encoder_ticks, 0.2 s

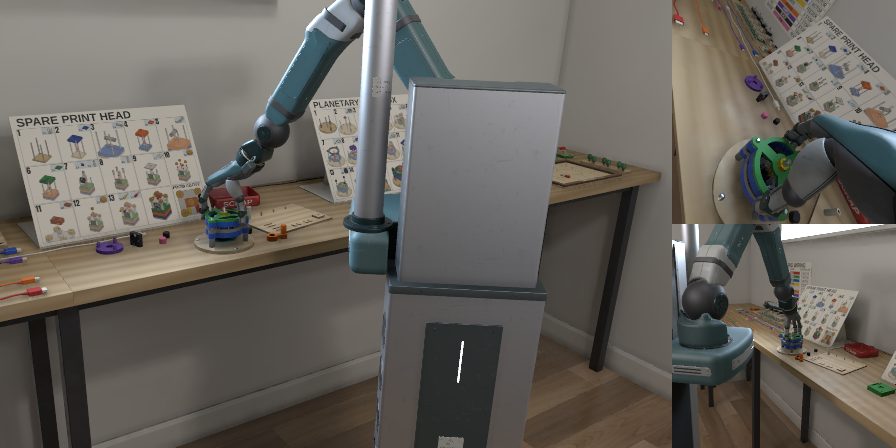R joints -68 27 121 -5 0, 237 488 66, 0 0 -100, 37 93 0, 79, tips 16 -1 125, 24 93 125, 6 93 125. Torso joints 610. Base. Camera -1191 221 558, 94 1 -33, 2 -100 4
1270,2357,3429,1986,2046,79,16,-1,125,24,93,125,6,93,125,610,0,0,2048

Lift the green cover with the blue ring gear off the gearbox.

1271,2337,3429,2006,2045,64,16,7,125,24,89,126,7,88,125,610,0,0,2048
